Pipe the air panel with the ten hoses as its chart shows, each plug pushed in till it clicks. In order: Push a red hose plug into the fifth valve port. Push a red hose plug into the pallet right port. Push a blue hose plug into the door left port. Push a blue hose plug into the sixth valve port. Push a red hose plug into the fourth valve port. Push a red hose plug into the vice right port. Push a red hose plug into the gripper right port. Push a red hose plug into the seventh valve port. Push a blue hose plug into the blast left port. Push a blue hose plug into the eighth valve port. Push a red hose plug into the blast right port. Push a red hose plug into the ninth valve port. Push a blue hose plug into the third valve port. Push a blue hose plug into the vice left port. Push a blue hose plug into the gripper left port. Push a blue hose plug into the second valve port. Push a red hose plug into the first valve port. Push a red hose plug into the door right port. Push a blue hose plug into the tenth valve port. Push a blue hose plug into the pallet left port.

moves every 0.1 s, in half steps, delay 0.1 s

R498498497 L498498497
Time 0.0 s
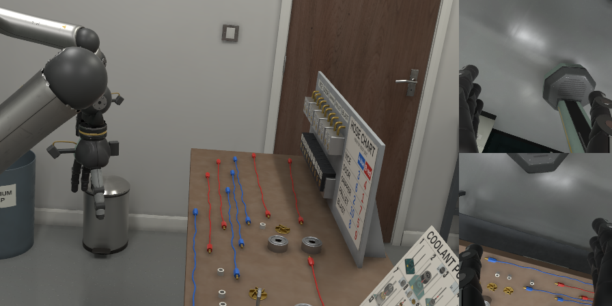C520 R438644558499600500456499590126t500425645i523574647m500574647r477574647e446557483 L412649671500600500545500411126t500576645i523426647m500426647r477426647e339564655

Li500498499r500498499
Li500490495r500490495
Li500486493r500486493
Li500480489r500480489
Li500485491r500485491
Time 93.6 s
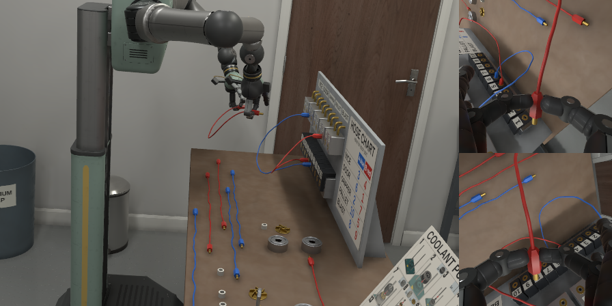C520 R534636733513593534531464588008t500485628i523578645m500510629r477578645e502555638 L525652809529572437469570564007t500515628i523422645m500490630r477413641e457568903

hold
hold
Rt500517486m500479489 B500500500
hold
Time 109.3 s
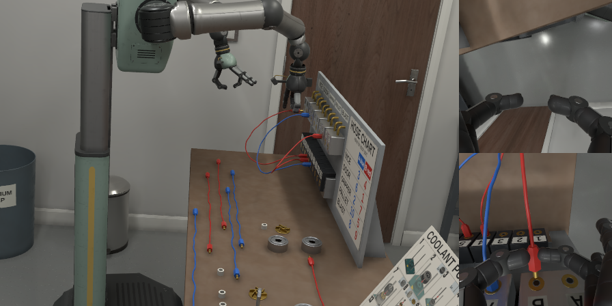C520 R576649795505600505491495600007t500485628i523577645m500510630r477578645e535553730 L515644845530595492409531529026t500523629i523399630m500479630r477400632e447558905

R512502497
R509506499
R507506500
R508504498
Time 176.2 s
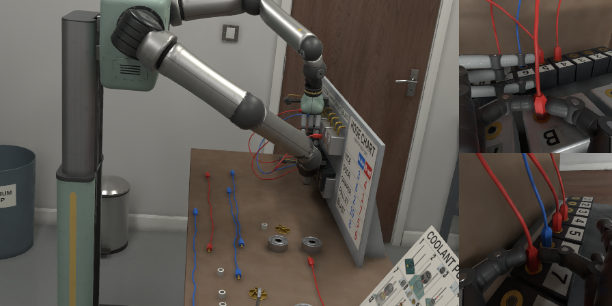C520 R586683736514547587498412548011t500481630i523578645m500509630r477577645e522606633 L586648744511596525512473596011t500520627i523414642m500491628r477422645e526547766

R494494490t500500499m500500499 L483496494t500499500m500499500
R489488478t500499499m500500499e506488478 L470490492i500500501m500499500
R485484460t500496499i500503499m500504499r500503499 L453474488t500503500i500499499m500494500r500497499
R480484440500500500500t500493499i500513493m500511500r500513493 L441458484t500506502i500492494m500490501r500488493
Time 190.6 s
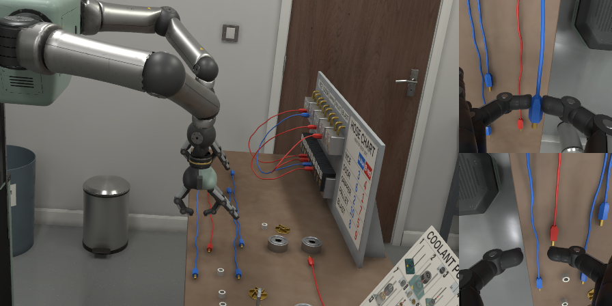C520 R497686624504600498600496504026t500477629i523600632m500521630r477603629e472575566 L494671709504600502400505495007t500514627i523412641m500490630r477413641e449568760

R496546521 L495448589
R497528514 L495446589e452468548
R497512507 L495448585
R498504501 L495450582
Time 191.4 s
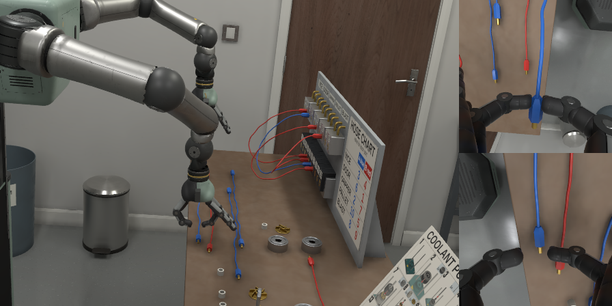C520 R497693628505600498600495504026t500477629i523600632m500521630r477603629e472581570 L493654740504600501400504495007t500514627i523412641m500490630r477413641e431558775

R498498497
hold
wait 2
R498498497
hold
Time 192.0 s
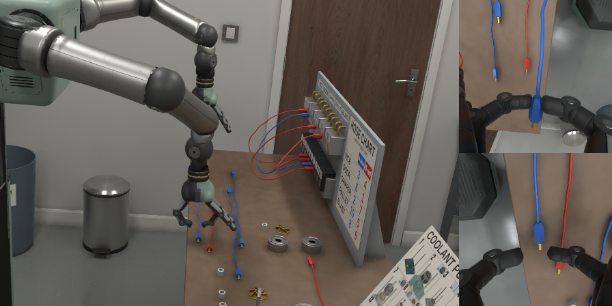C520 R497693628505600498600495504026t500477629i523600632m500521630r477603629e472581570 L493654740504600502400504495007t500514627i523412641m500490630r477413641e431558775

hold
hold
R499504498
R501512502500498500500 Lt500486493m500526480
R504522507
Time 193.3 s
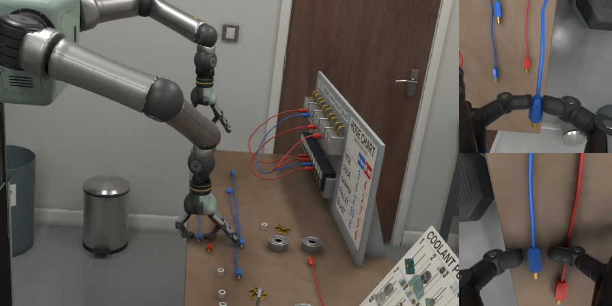C520 R499704630504600499600496506023t500479627i523599632m500520630r477603629e471588576 L492653740504600502400504495007t500515627i523412641m500490630r477413641e431558775

Rm500496501
R501504497t500502502m500496501
Rm500496501
Rt500502501m500495500
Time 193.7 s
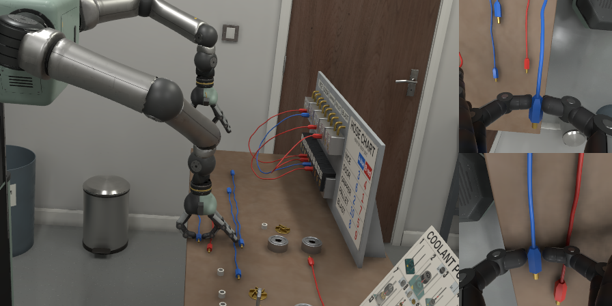C520 R499704630504600499600496506015t500482628i523599632m500514630r477603629e471588576 L493654740504600502400504495007t500515627i523412641m500490630r477413641e432558775

R498504497t500499501m500499500
R498502497t500506498i500502498m500489494r500497503
Rt500512494i500499501m500480487r500494505
R498504497t500517491i500496503m500474481r500494505
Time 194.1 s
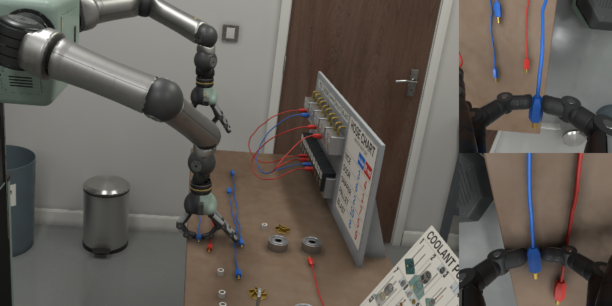C520 R499704630504600499600496506011t500483627i523599633m500511630r477602630e471588576 L493654740504600502400504495007t500515627i523412641m500490630r477413641e431558775

Ri500494504r500494505
Ri500494505m500476483r500494505
Rt500517491i500493505r500494505
Rt500517490r500494505
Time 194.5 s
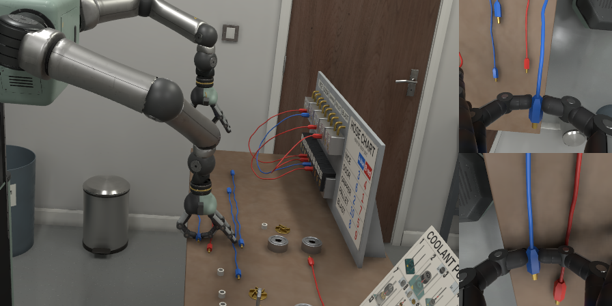C520 R499704630505600499600495506008t500483628i523595636m500509628r477598633e471588575 L493653740504600502400504495007t500515627i523412641m500490630r477413641e431558775

R496506498i500493505m500476484r500493506
Rr500491506
hold
hold
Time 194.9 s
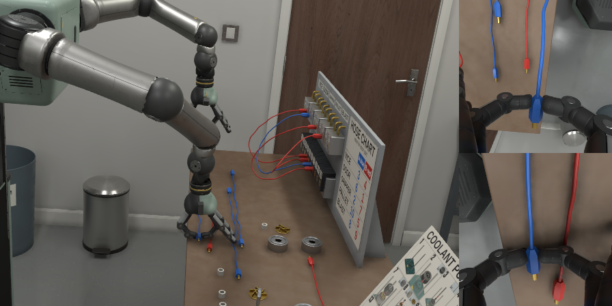C520 R500704631506600499600494506008t500484628i523593638m500509628r477595635e471588575 L493653740504600502400504495007t500515627i523412641m500490630r477413641e431558775

R493506497
hold
R491506496
hold
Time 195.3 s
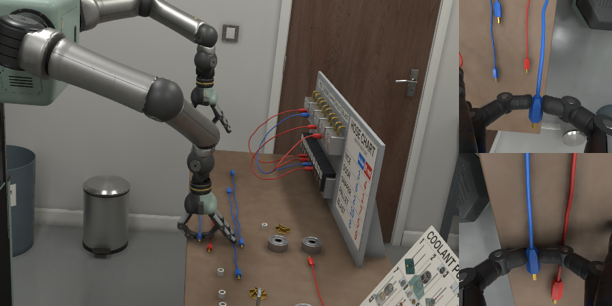C520 R500704631507600499600493506008t500483628i523591639m500509628r477594636e471588575 L493654740504600502400504495007t500515627i523412641m500490630r477413641e431558775

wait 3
R491500496 L498492497
R492492498 L498486497
R489474497502498503500t500518489i500498501 L497472488500504500500e506484494
R487452494503492501500 L493460476499510498500e503468493
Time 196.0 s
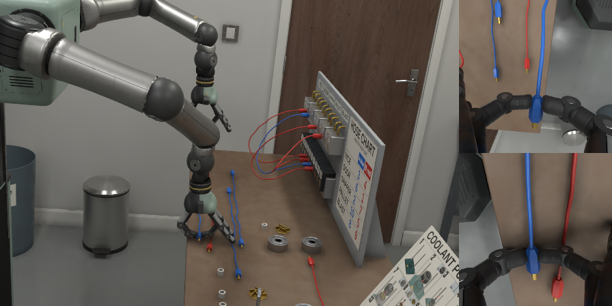C520 R499702631506600499600494507008t500483629i523589640m500509628r477589640e472586574 L493652740504600502400504495007t500515627i523412641m500490630r477413641e431556775

R484432484508482493500i500499501 L484460454497522495500e496472500
R475422473515470486500i500497502 L477466434494534490500e492484502
R467418464518462480500 L474472422493544488500
R462420460519458477500i500499500 L473476416493548488500
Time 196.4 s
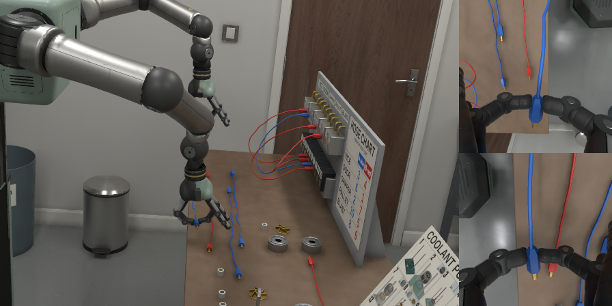C520 R496687627514599508596485523008t500484629i523587641m500509628r477584643e469576555 L490644729510599497402510515007t500515627i523412641m500490630r477413641e429552776

R463430461520458479500 L474480413492550486500
R466440462520458479500i500499500e436468389 L472486414492550486500
R466446462520458479500i500497502 L472486414490550487500
R466448462520458479500i500495502 L473486416491548489500
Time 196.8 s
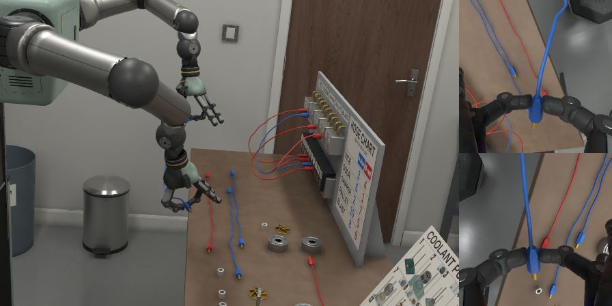C520 R488672619525593528580464548008t500484629i523585642m500509628r477584643e454569530 L484640709517598487416521550007t500515627i523412641m500490630r477413641e430552775

R466450462519458477500 L474486418491548489500
R466450462519456477500 L473486416490550487500
R467450464521456476500i500497501 L475486419492548486500
R468450466521458476500 L476488428493542488500
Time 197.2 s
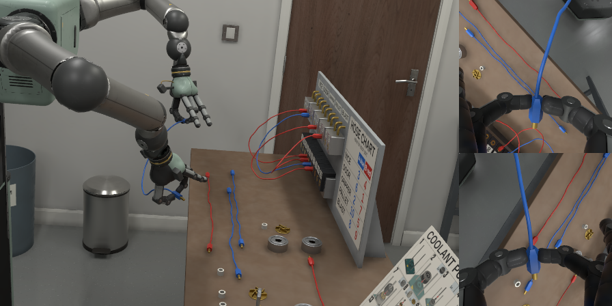C520 R481661611527583549554444564008t500484629i523580644m500509628r477584643e431568510 L479637691518595474442532575007t500515627i523412641m500490630r477413641e434552773

R472456468517462478500 L483492447493530492500
R477466474513470483500 L490494471495518496500
R486478485508482490500 L496498489
R493490497503492498500 L496500498497504499500
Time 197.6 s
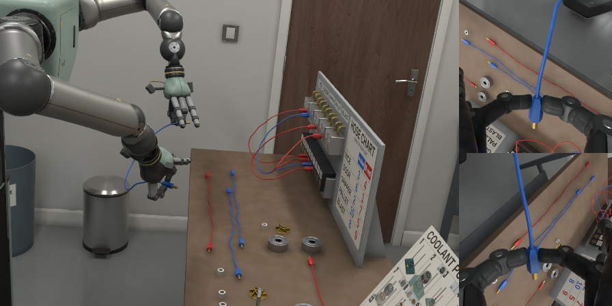C520 R476652604524572565528431567008t500484629i523578645m500509628r477584643e414568503 L476636680517593467461537584007t500515627i523412641m500490630r477413641e436552771

R498498501500496500500
L498498504500500500500
hold
hold
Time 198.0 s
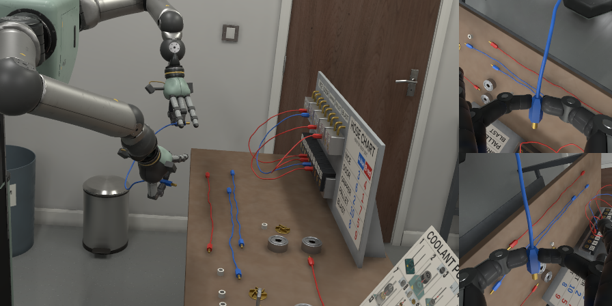C520 R476652604523572566525430567008t500484629i523578645m500509628r477584643e414568503 L476636681517593467461537584007t500515627i523412641m500490630r477413641e436553771

hold
hold
hold
R498498504 L499500503
hold
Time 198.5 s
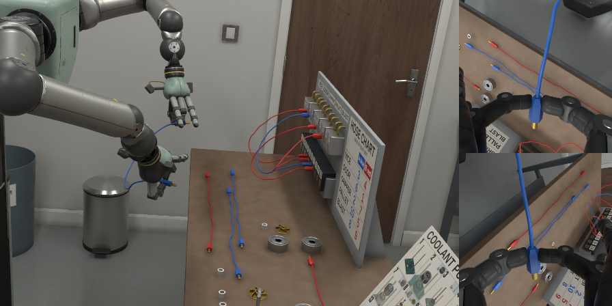C520 R475652604523572566526430567008t500484629i523578645m500509628r477584643e414568503 L476636680517593467461537584007t500515627i523412641m500490630r477413641e436553771

hold
hold
B501501500
B508506500
B517513500
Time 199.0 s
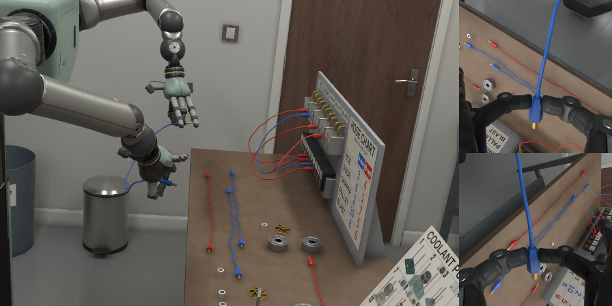C520 R475652604523571566525430567008t500484629i523578645m500509628r477584643e416568504 L476636681517593467461537584007t500515627i523412641m500490630r477413641e437553772

B526520500
B534526500
R504500507 B542532500
B546536500
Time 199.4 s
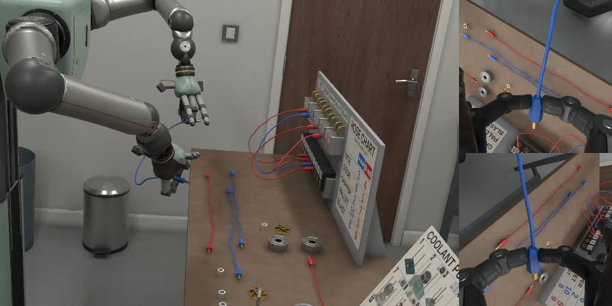C520 R488652614523571566526430567008t500484629i523578645m500509628r477584643e430568516 L489636691517593467461537584007t500515627i523412641m500490630r477413641e451553784

B548538500
B551539500
B551539500
B550539500
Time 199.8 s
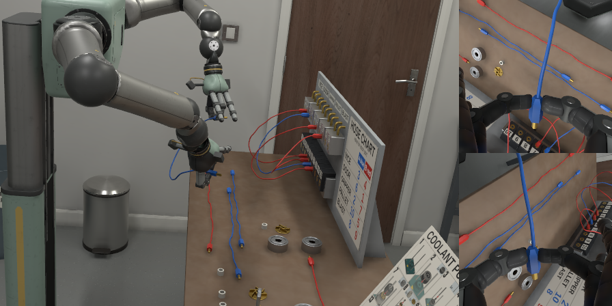C520 R509652633523572566526430567008t500484629i523578645m500509628r477584643e451568534 L510636709517593467461537584007t500515627i523412641m500490630r477413641e472553802

B546536499
B542532500
B535527500
B527521500
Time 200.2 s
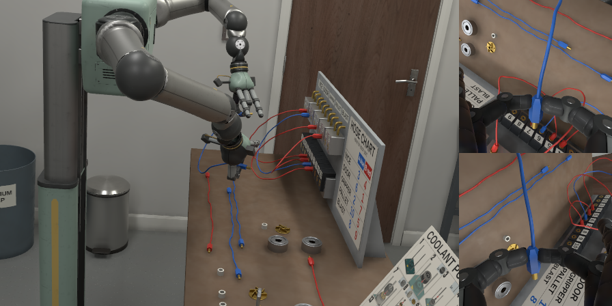C520 R529652649523572566526430567008t500484629i523578645m500509628r477584643e468568549 L529636726517593467461537584007t500515627i523412641m500490630r477413641e490553817

B519515500
B510507500
hold
hold
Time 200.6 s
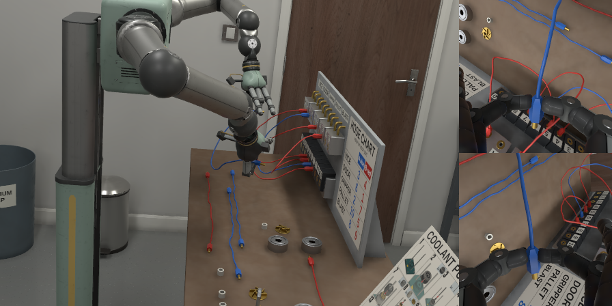C520 R535652655523572566526430567008t500484629i523578645m500509628r477584643e473568553 L536636732517593466461538584007t500515627i523412641m500490630r477413641e495553821

hold
hold
hold
hold
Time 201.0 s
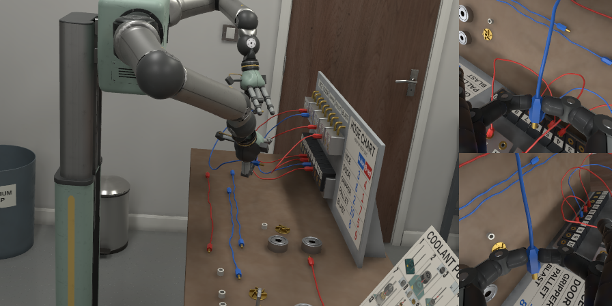C520 R534652654523571566526430567008t500484629i523578645m500509628r477584643e473568553 L535636730517593467461537584007t500515627i523412641m500490630r477413641e495553821

hold
hold
hold
hold
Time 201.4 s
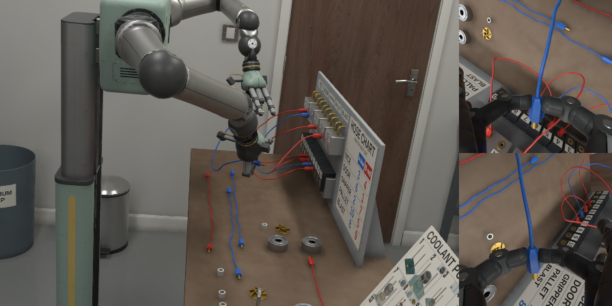C520 R535652654523572566526430567008t500484629i523578645m500509628r477584643e473568553 L535636731517593467461537584007t500515627i523412641m500490630r477413641e495553821

hold
hold
R504504507502498499500 L505498501503504501500
R513510513503496498500 L516496500505508501500
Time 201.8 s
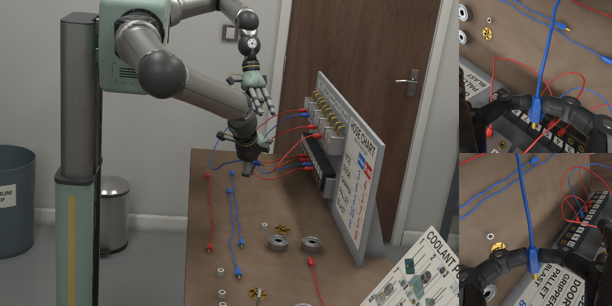C520 R535652654523571566525430567008t500484629i523578645m500509628r477584643e474569554 L536636731517593467462537585007t500515627i523412641m500490630r477413641e496552821

R535526528510490497500 L541490499515518502500
R558542542513484495500 L563486497524528505500
R573552552516480492500 L580484497528536504500
R580556560519478493500 L584484496531538505500e567454397
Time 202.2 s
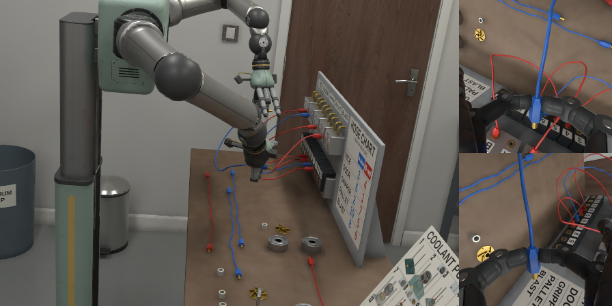C520 R544659662518565573517424563008t500484629i523578645m500509628r477584643e490573561 L546634731510597477476524594007t500515627i523412641m500490630r477413641e507546808

R580558560521478492500 L569486498526532505500e554458403
R578556561520478490500 L548486499521524504500
R576550557515482491500 L524490502512514500500
R577546554512486493500 L507494503506506499500
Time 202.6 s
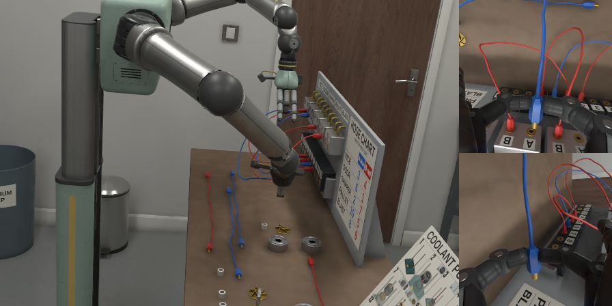C520 R563672675508553585503415553008t500484629i523578645m500509628r477584643e510585579 L561631730503600493497507600007t500515627i523412641m500490630r477413641e516540792

R574540549507492496500 L499498505
R565532547
R544520558e535528575
R521510574e526520564
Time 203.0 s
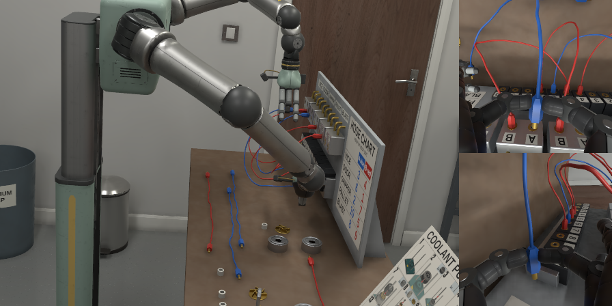C520 R578680686504548588498412548008t500484629i523578645m500509628r477584643e519594597 L561631731503600495498505600007t500515627i523412641m500490630r477413641e516539791

R505504583e523518558
R496504586e520514558
R493502590e517516560
R493502590
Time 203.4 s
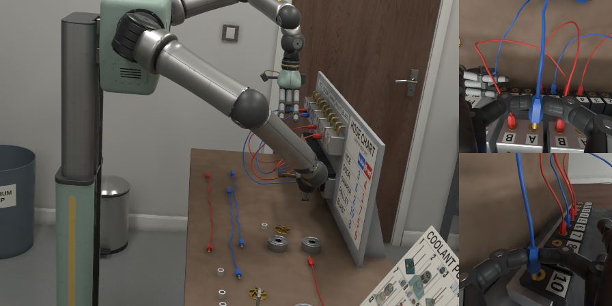C520 R579682705504548587498413549008t500484629i523578645m500509628r477584643e523597609 L561631730503600495498505600007t500515627i523412641m500490630r477413641e516539791

R493504579
R493504567
R495504550
R494504534
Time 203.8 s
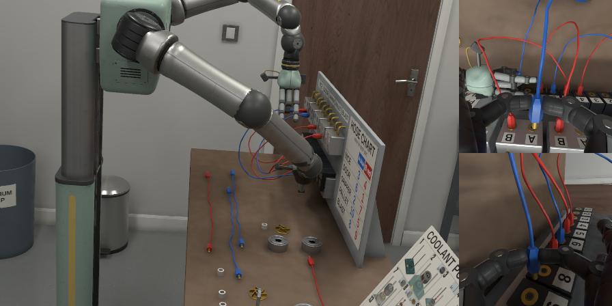C520 R579683722504549587498413549008t500484629i523578645m500509628r477584643e525601619 L561631731503600495498505600007t500515627i523412641m500490630r477413641e516539791

R495502519
hold
hold
hold
